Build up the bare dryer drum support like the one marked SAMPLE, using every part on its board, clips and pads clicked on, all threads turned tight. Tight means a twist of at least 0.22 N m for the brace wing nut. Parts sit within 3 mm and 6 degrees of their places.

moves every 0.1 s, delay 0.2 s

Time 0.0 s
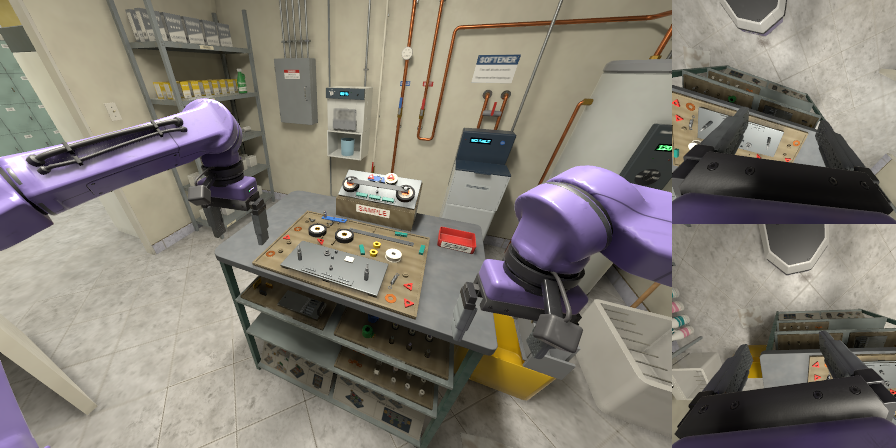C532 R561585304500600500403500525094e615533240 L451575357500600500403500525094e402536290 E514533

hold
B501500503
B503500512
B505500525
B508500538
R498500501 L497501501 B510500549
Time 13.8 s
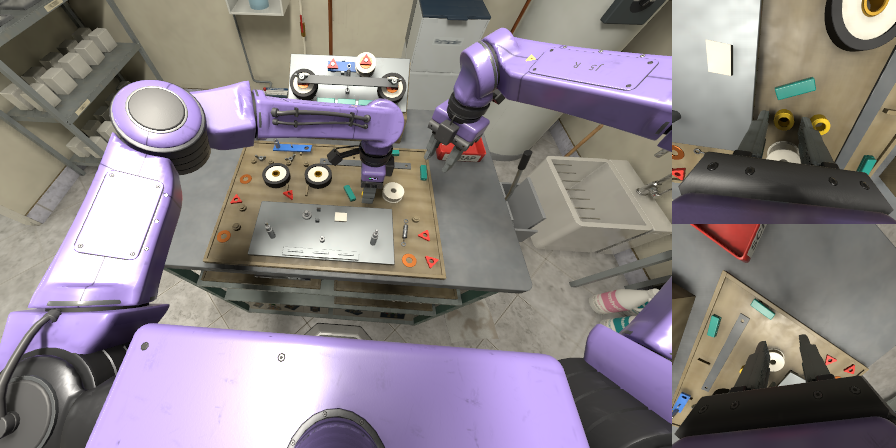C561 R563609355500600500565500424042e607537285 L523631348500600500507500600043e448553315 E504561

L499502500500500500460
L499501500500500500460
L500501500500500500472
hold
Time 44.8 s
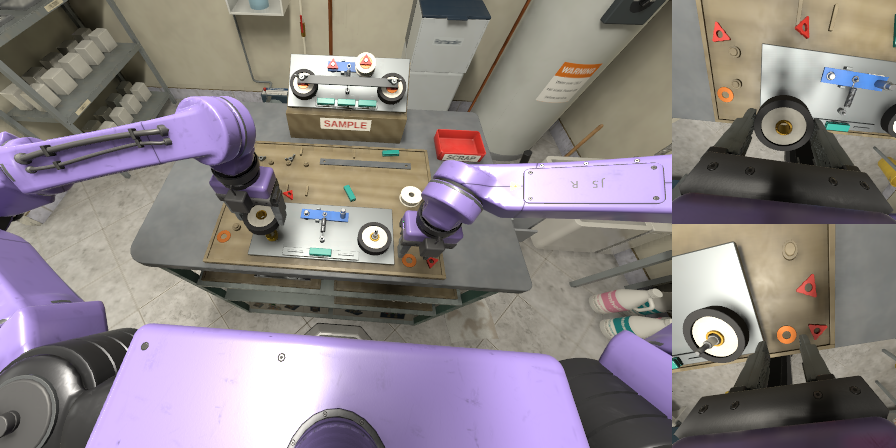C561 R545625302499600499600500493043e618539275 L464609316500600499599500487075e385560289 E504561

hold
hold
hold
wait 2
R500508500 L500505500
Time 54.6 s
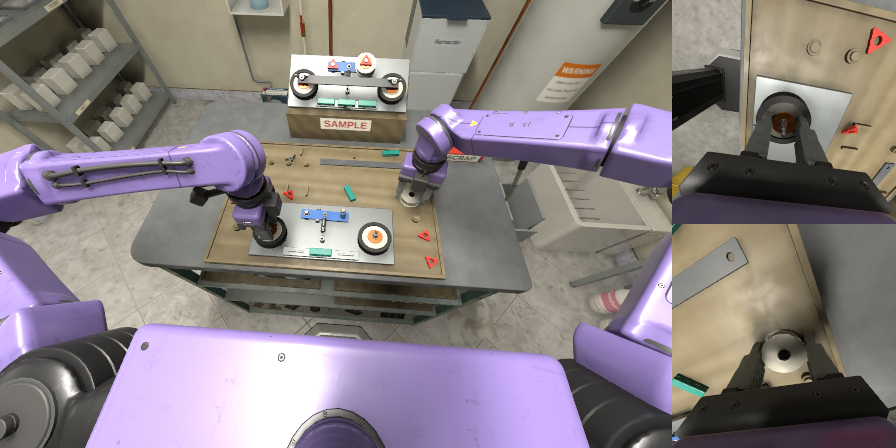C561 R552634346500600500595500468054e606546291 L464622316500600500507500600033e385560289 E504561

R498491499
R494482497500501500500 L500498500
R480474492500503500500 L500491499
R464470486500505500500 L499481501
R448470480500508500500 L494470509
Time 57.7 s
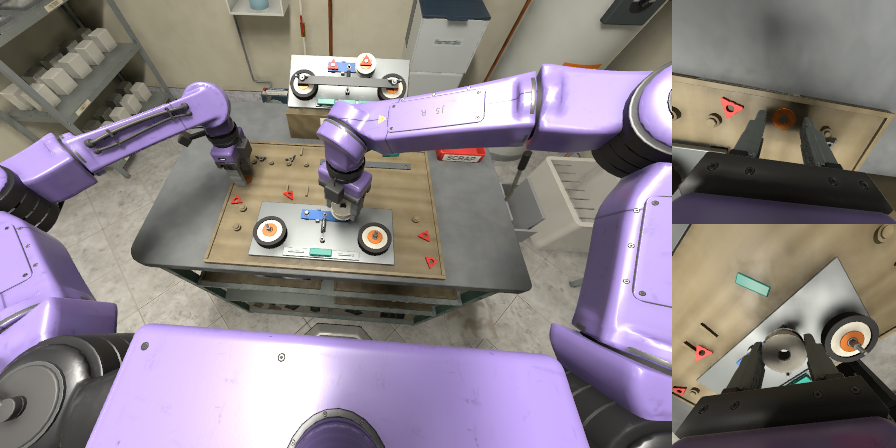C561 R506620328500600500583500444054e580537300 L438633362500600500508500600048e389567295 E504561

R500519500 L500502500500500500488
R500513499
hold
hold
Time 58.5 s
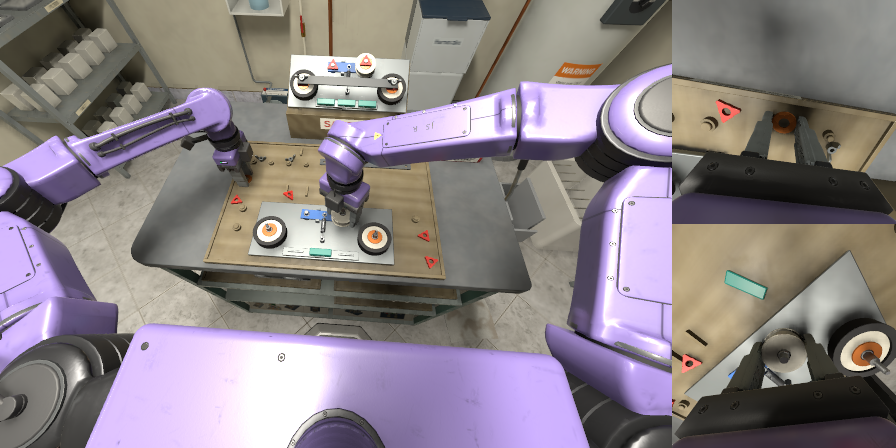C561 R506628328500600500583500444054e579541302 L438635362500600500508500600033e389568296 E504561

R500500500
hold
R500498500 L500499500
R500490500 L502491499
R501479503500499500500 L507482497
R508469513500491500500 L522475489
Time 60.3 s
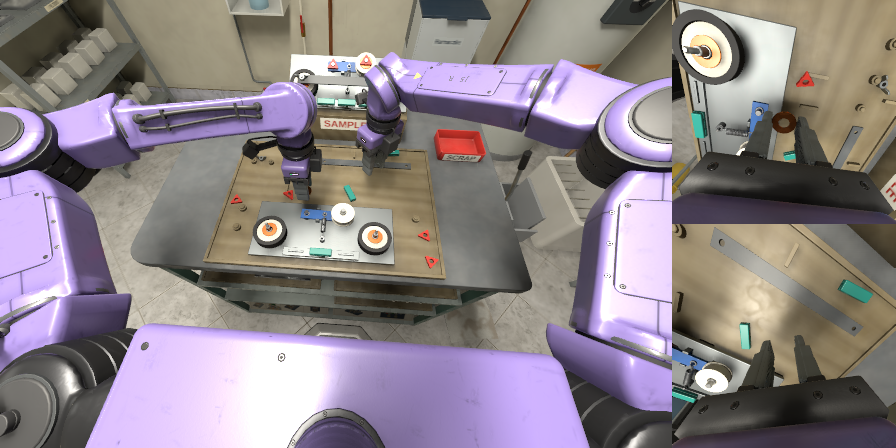C561 R527620362500600499574500567030e583545303 L486618339500600500508500600033e408556308 E504561

R533511552500447500500 L540498479e533495509
R528510545501460500500 L524499488e520497505
R521508536501474500500 L512500494
R513505522
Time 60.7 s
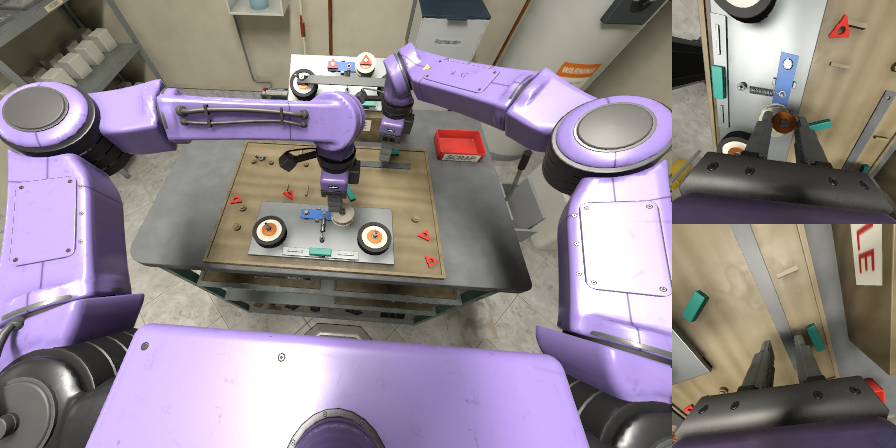C561 R537624378500600499518501598030e577553306 L503616330499600500508500600033e422552313 E504561

hold
hold
hold
hold
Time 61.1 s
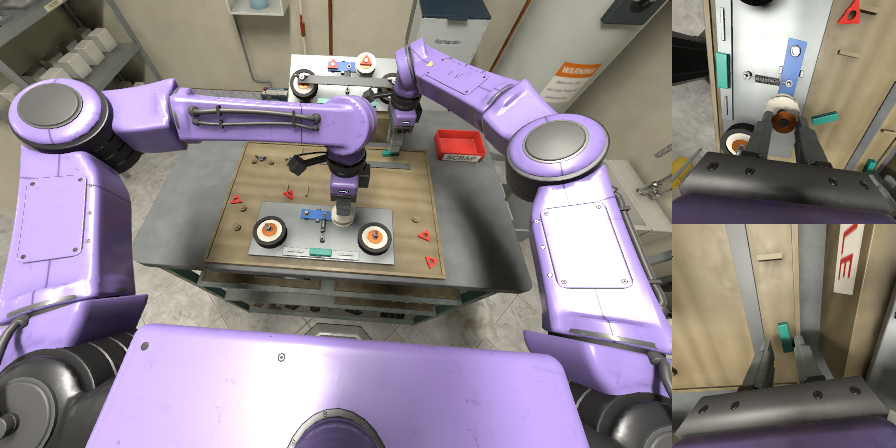C561 R543626386500600499496501600030e571559308 L506616329500600500508500600033e425552313 E504561

hold
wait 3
R500506500500499500500 L500505499
R500512501 L499510498
R500516501 L499513498
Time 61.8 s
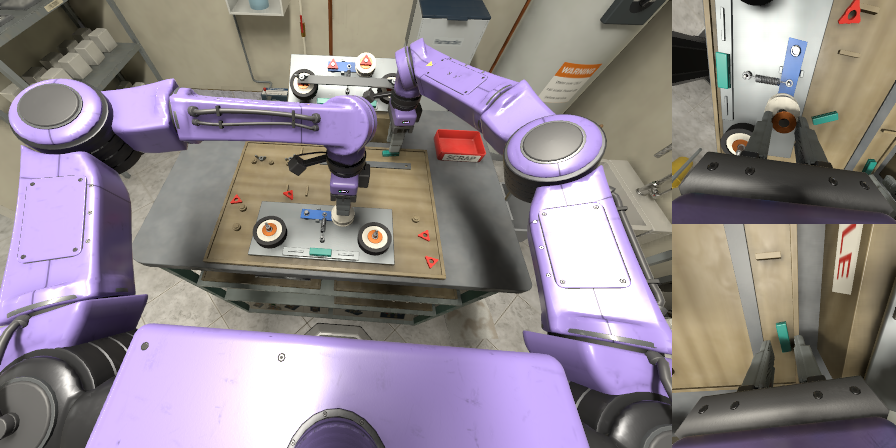C561 R543626387500600500496500600030e571559309 L506616329500600500508500600033e424552313 E504561

R500517501500499500500 L499513498
R500513500 L500512499
R500509500 L500511499
R500504500
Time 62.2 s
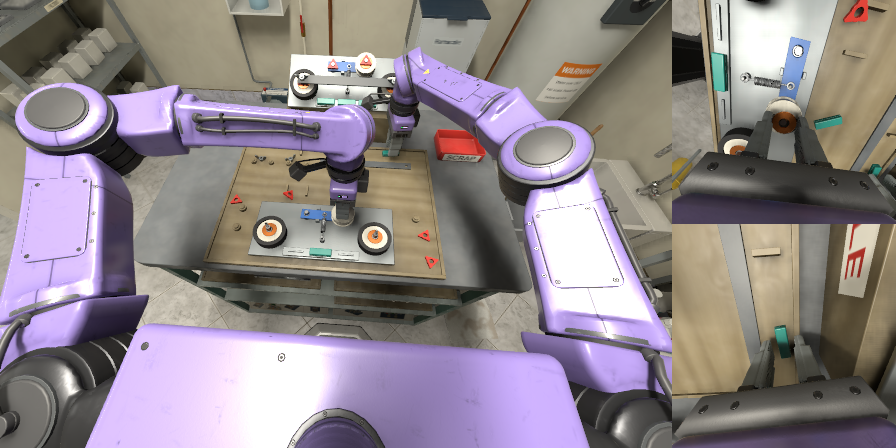C561 R543631387500600500494500600030e571562309 L506620328500600500508500600033e424553314 E504561

R500502500500500500470
hold
L500501500
hold
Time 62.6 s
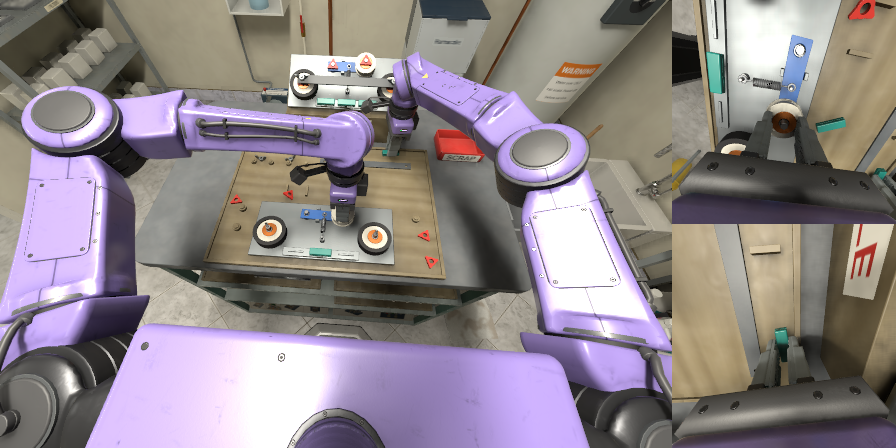C561 R543632387500600500494500600015e570563309 L506622328500600500508500600033e424554314 E504561

L500500500500500500510
hold
hold
hold
R499498499 L500498500
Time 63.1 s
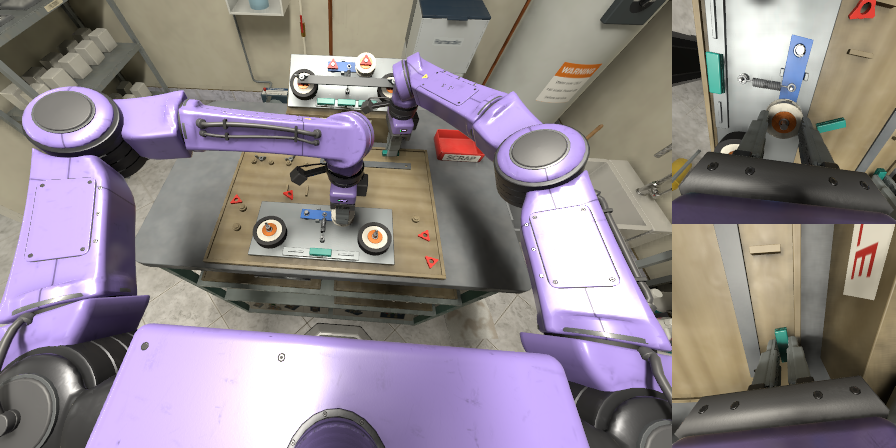C561 R543632387500600500494500600015e570563309 L506623328500600500508500600043e424554314 E504561

R499490498 L498491500
R497481493 L494483499e492492496
R491475477500501500500 L479477499e478490491
R483475459 L462475497e462492485
R475478442500502500500 L444478497e447495478
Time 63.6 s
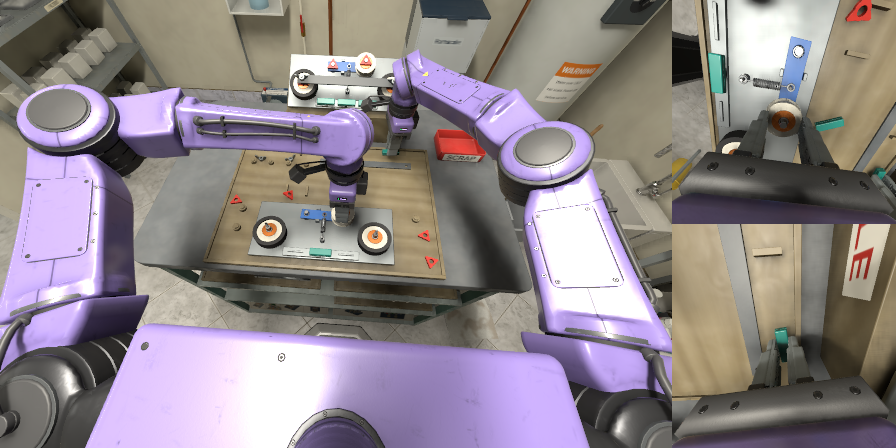C561 R543630386500600500494500600015e571561309 L506621328500600500508500600043e424553313 E504561

R471482432500503500500 L432483496e439500471
R469485427499503500500 L425487496e435504464
R469487426499503500500 L422489495e435507457
R469488425499504500500 L422490495e438511452
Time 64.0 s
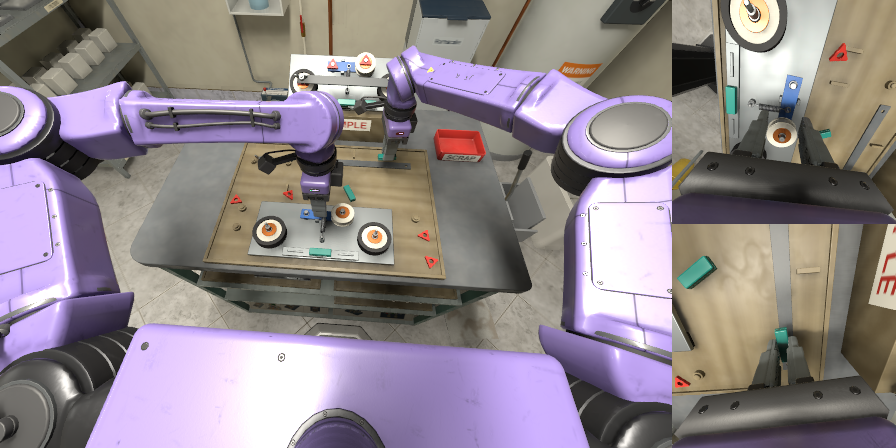C561 R536623372501600501496499600015e582549304 L491613328501600500508500600043e409551308 E504561

R469488425499504500500 L422491495e442514447
R469488425499504500500 L422492495e448517444
R469488426499504500500 L423492495e454519442
R470491426499504500500 L427493495e462520444
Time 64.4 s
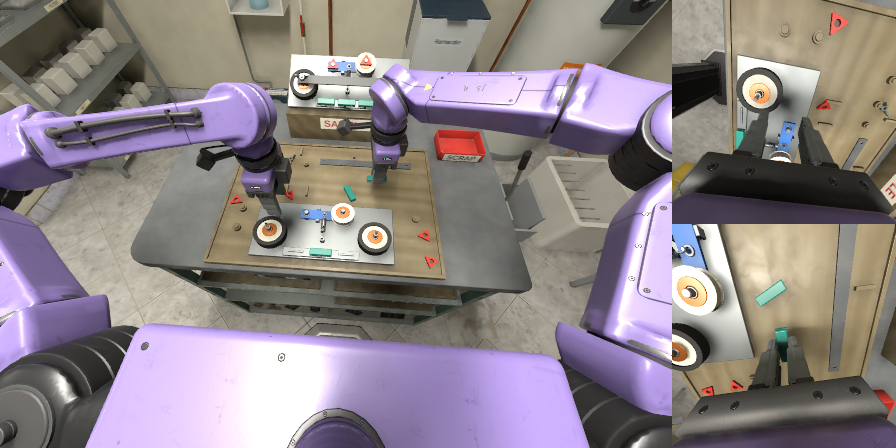C561 R527619349501600501500499600015e590541298 L467610326501600500508500600043e389554293 E504561

R470493426499504500500 L434494496e471519450
R471497428 L447496497e479517460
R473501433499502500500 L460497498
R477504444 L475498499
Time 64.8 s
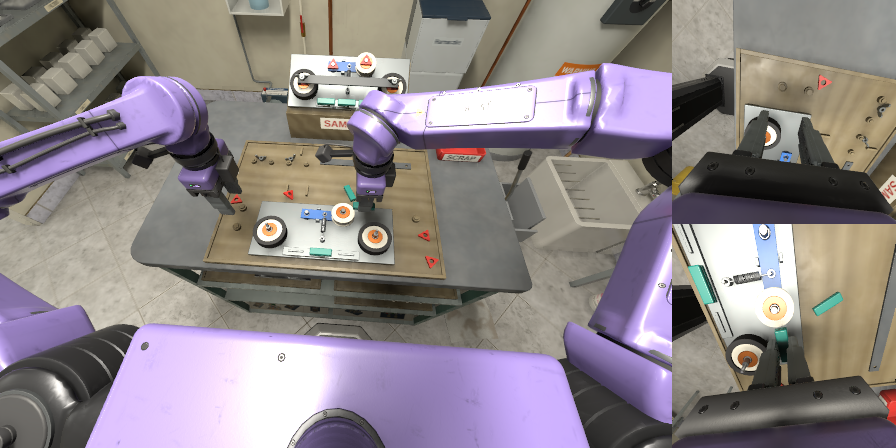C561 R517616326501600501504499600015e591536295 L444607325501600500508499600043e376561275 E504561

R483505457499501501500
R489504473
hold
hold
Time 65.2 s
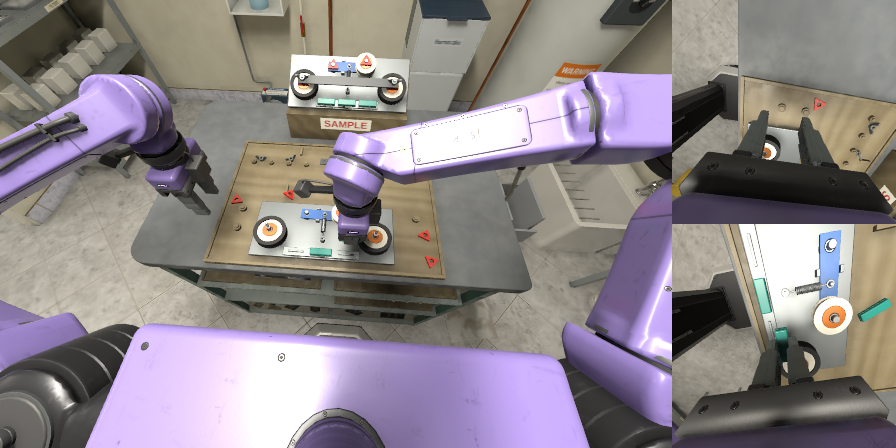C561 R510616307501600501506499600015e588534295 L434607324501600500508500600043e373564268 E504561

hold
hold
hold
hold
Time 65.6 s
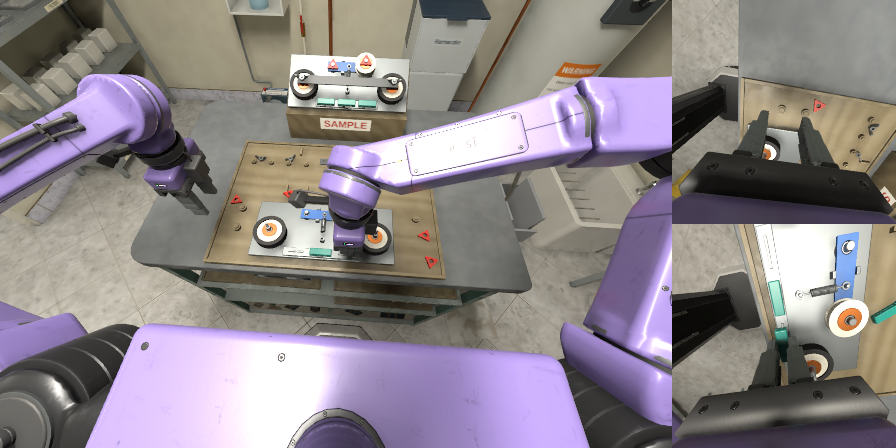C561 R508617303500600500506500600015e587534296 L433607324500600500508500600043e373564268 E504561

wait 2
R500507500500500499500
R500514500
R500521500499501499500
R500523500e493506506
R500521500e494506505
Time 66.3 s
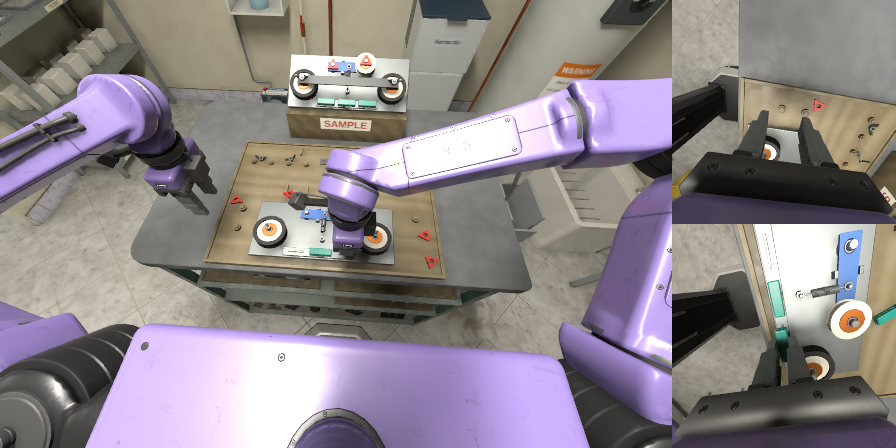C561 R508619304501600500506500600015e586535296 L433607324500600500508500600043e373564268 E504561

R500516500
R501510500
hold
hold
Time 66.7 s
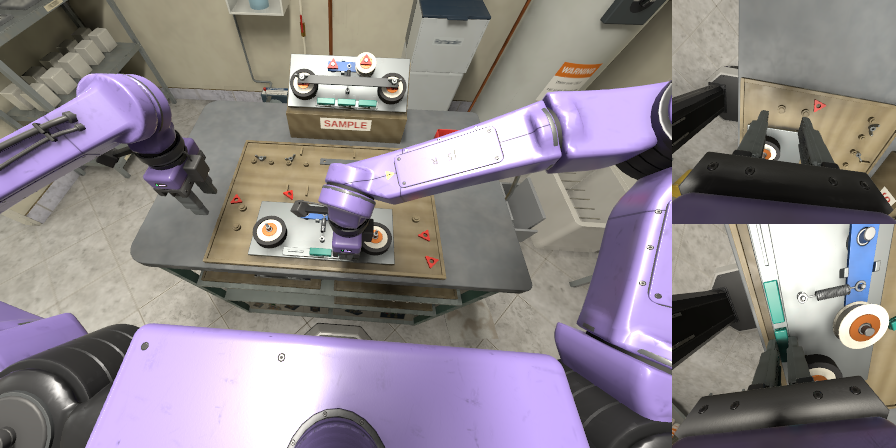C561 R508625304501600499507501600015e584537298 L433607324500600500508500600043e373564268 E504561

R500501500
hold
hold
R500500500500500500510
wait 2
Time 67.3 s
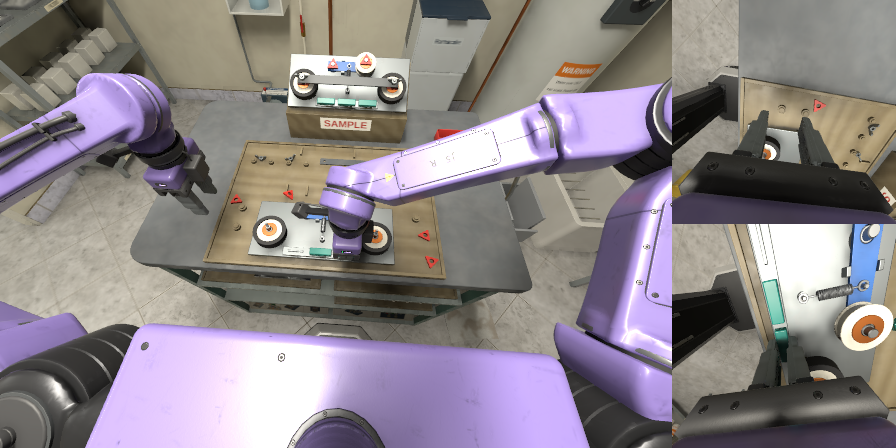C561 R508626304501600499507501600015e584537299 L433607324500600500508500600043e373564268 E504561

hold
R500501500
R500504500501499500500
R500505500
R500504499
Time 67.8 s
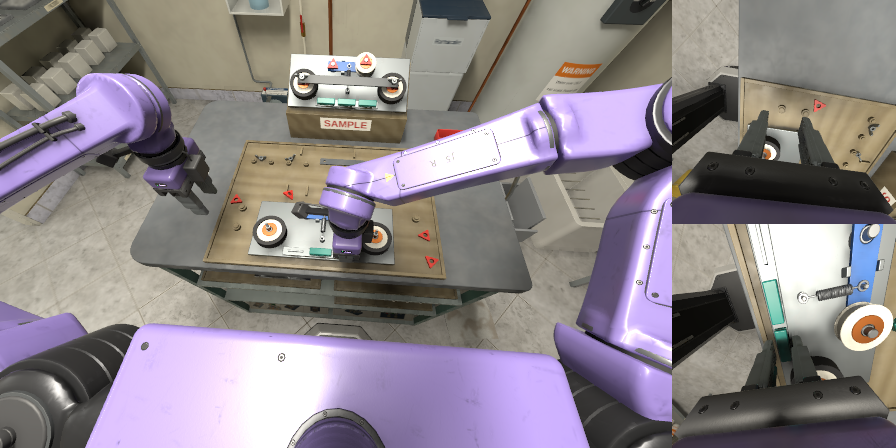C561 R508626304501600499507501600025e584537299 L433607324500600500508500600043e373564268 E504561

hold
hold
hold
R500500500500500501475
hold
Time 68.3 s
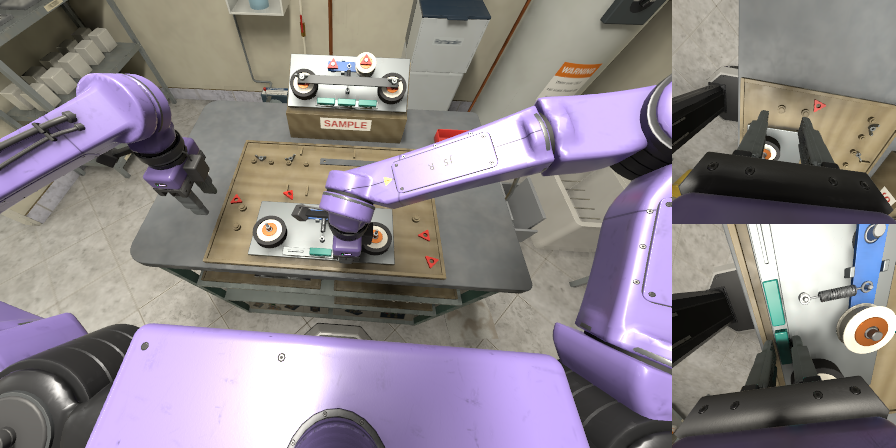C561 R508628304501600500506500600025e584538299 L433607324500600500508500600043e373564268 E504561

hold
hold
hold
hold
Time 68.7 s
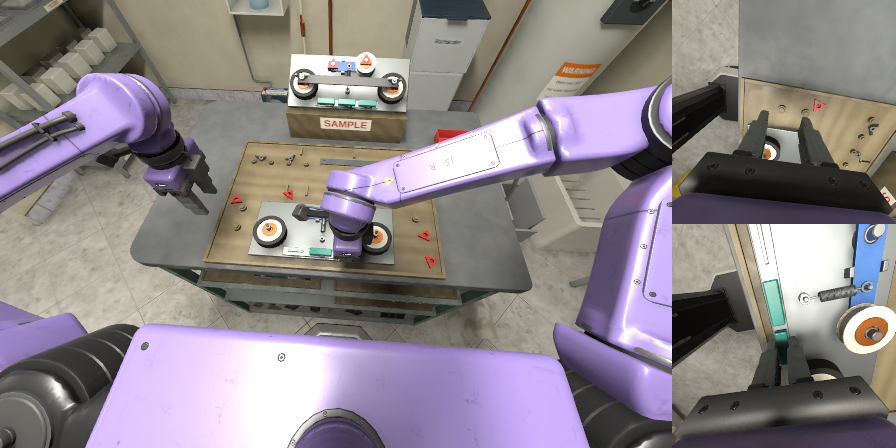C561 R508628304500600500506500600015e584538299 L433607324500600500508500600043e373564268 E504561

R501503500
R501509500
R501512500
hold
R501507500
R501500500
R501497500
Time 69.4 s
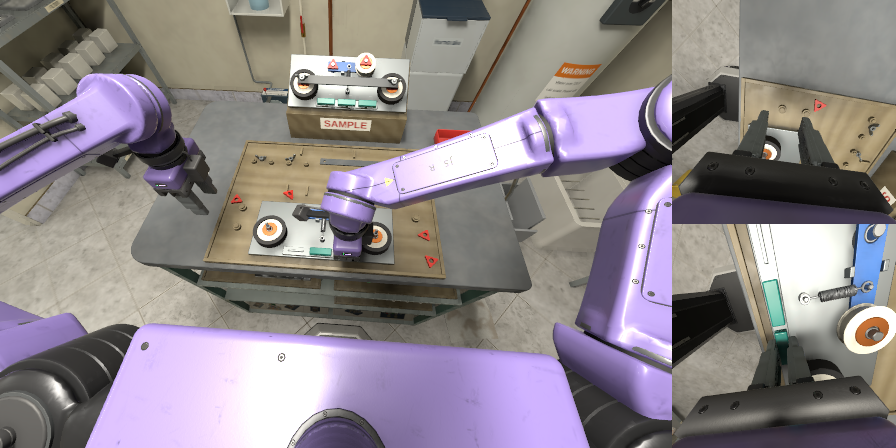C561 R508628304500600500506500600015e584538300 L433607324500600500508500600043e373564268 E504561

R501496500
R501496500500500500500
hold
hold
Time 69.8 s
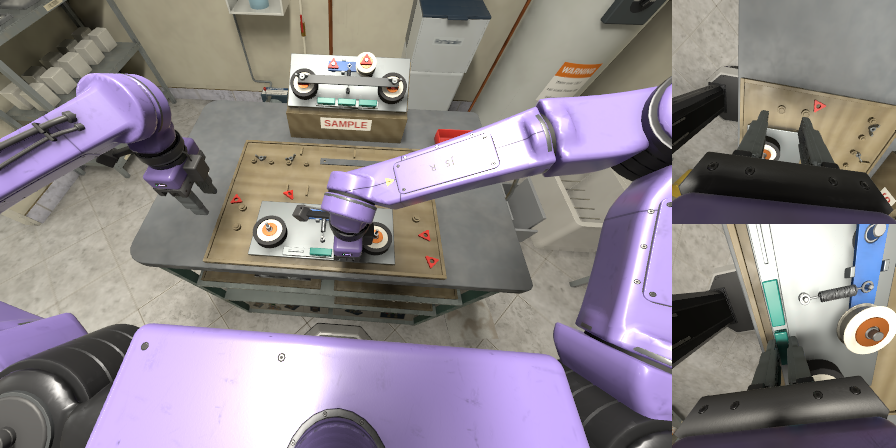C561 R508628303500600500506500600015e584538299 L433607324500600500508500600043e373564267 E504561

hold
R500498500500500500510 L510501502500502500487
R500499500 L522504506500505500500
R501500500 L540507512500512500500
R501500500 L554510517500518500500
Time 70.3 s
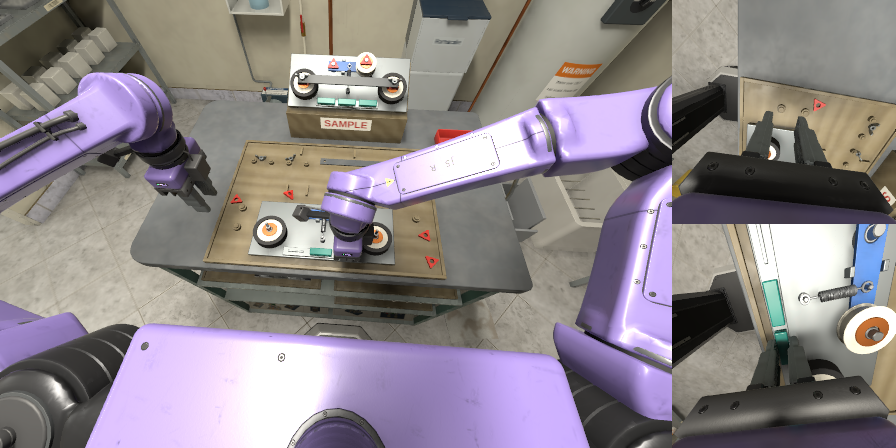C561 R508628304500600500507500600025e584538299 L435607325500600500509500600030e373564268 E504561

R501493501 L566512521500525500500
R501482500 L574513523501530499500e544488562
R507467500500501500500 L578513524501535499500e550495562
R515456498500502499500 L580513524501538499500e557502560
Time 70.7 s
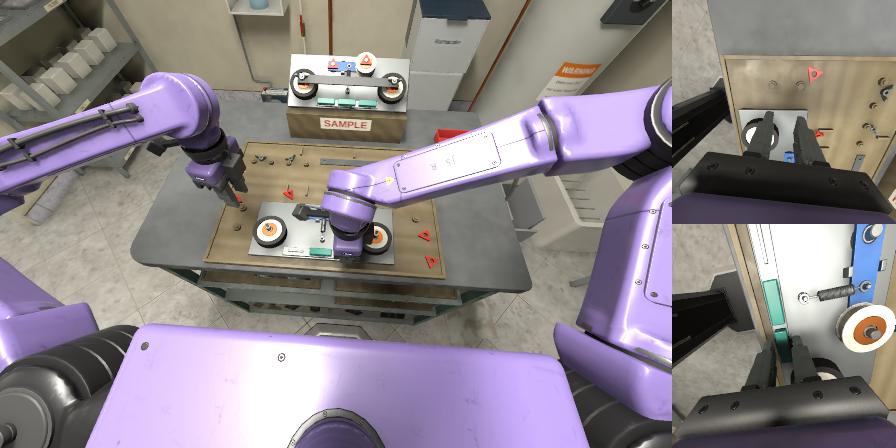C561 R508627304500600500507500600025e584538299 L451610330499600499528501596030e380559281 E504561

R532455498500505498500 L581514524500539499500e561507555
R549463497499508498506 L581514524500539499500e565511549
R562479496499510497500 L581515524500538499500e570513543
R569497495499512497500 L580516524501536499500e572516536
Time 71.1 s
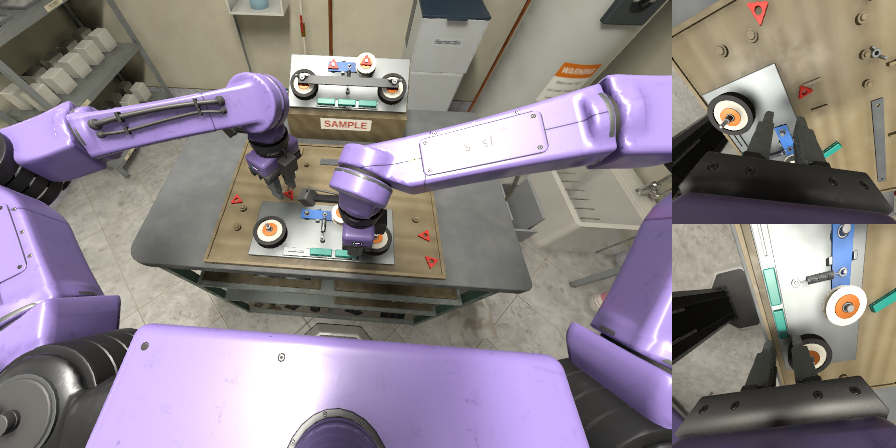C561 R514614304501600500510499600025e590533293 L475614338499600499564501577030e397558301 E504561

R570516495499512496500 L574519522501531498500e568520528
R567529495499512496500 L566523519501525498500e561522520
R560534495499510496500 L551523515501517498500e549520513
R553533496499508497500 L537521511501510499500e538516508
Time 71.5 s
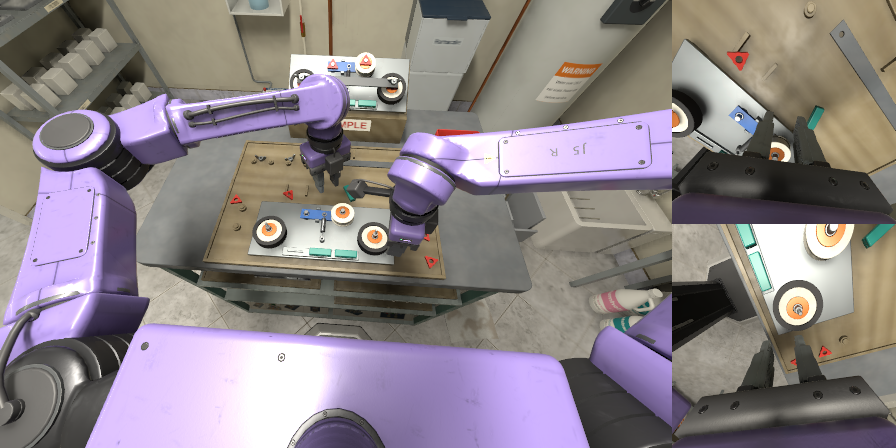C561 R535613303504600499522500598031e607533281 L499619346499600499588501548030e419562314 E504561

R542528496499506498500 L522514507e523511504
R532521497 L511508504
R520513498
R510507499
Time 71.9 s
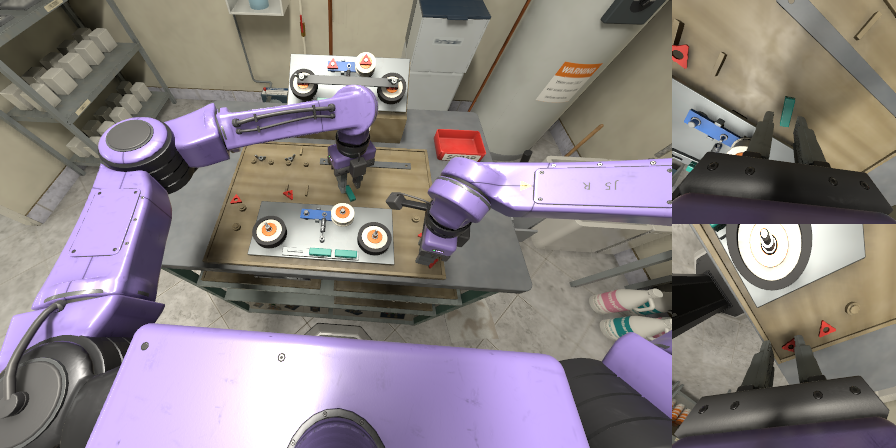C561 R551623302506600498530500595031e619539272 L511625349500600499593501538030e433567317 E504561

hold
hold
hold
hold
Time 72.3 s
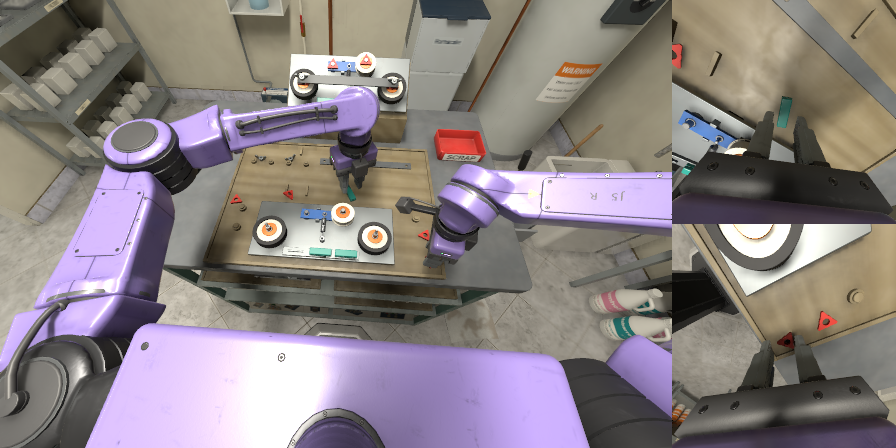C561 R555625301506600498531500595031e623542269 L511626349500600500593500538030e434568318 E504561

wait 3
R501507500 L500507501
R502514500 L500514501
R502520499 L500519501
R502521500 L499520500
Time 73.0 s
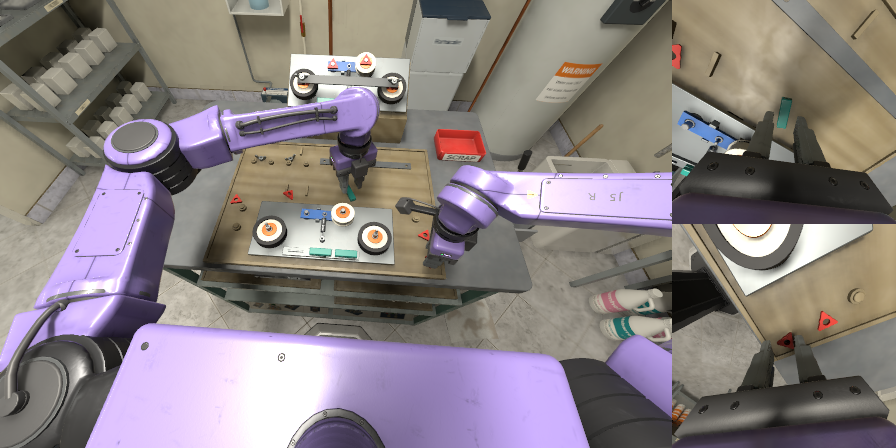C561 R555626301507600498531500595031e623542270 L511627350500600500593500538030e434568318 E504561

R501517499 L499516500
R501511500 L500510500
L500505500
R500502500500500499469 L500502500500500500470
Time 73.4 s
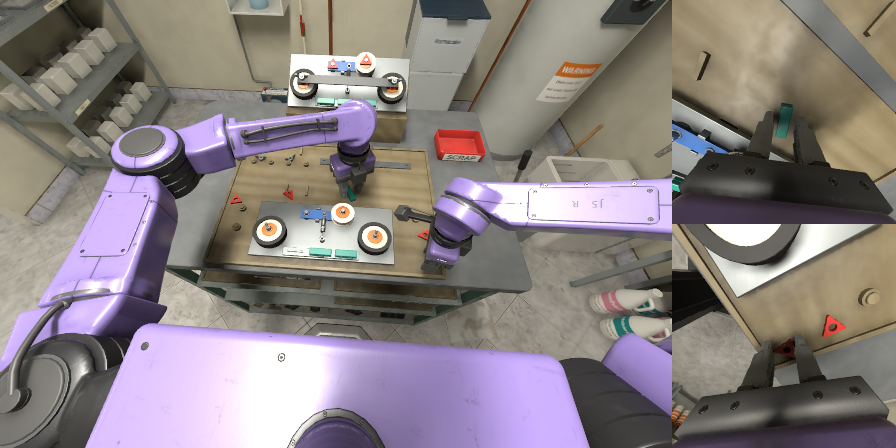C561 R555632301507600497531500595031e622544272 L511632350500600500593500538030e434571318 E504561

hold
hold
hold
hold
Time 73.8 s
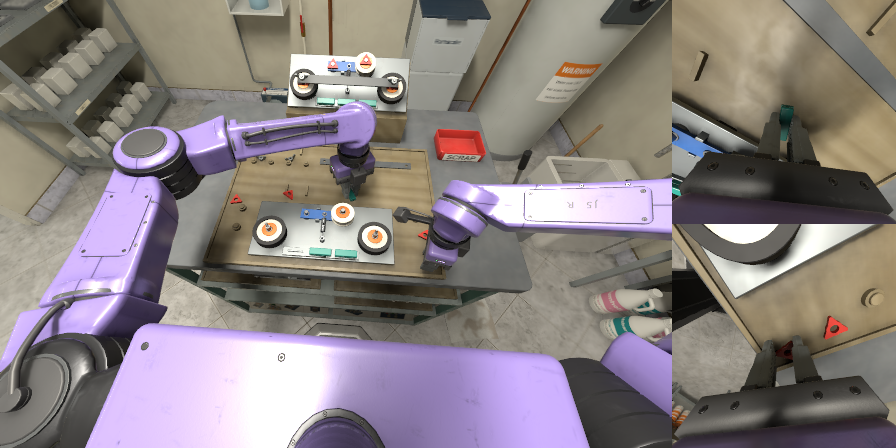C561 R555633301507600498531500595026e622544273 L511633350500600500593500538015e434571318 E504561

hold
L500499500
L499491499
R499498500 L498481497500499500500e497494500
R498490500 L492468490500492500500
R494480501500502500500 L485459480500484500500
R482467506500511500500 L476458467500473500500
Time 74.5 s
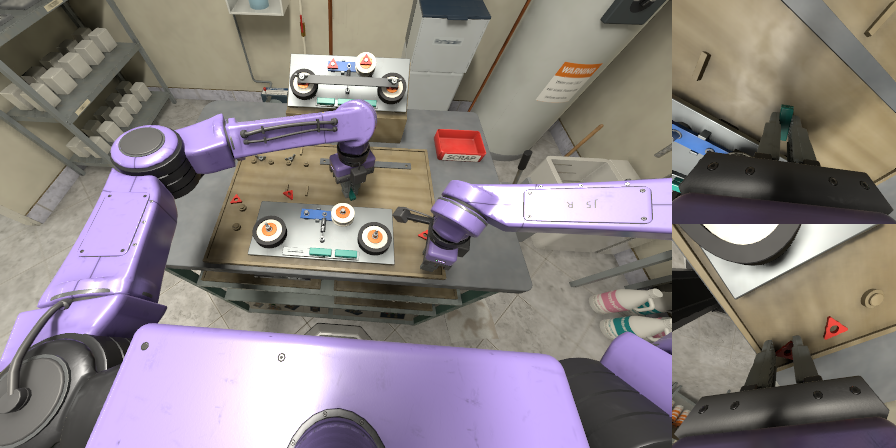C561 R555633301508600497531500595026e622544273 L511631349500600500593500538015e434570317 E504561

R468458511500523500500 L467463456500465500500
R455452516500537500500 L461476448499457500500e454467482
R445453519500546500500 L456488443498452500500e452473478
R439461521500549501500 L455498440498451500500e452478475
